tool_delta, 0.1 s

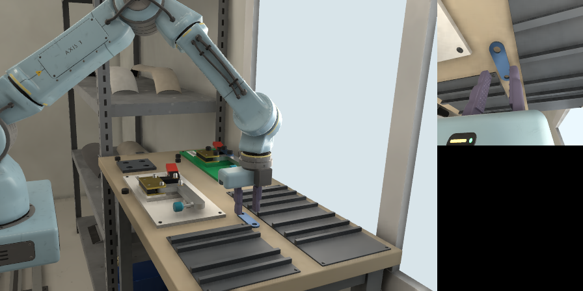R 83 328 800, 1 100 1, 91 -1 41, 31. Base. Camera 352, 1 24 97, 100 -3 0

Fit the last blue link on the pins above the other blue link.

R500500511 B500500500
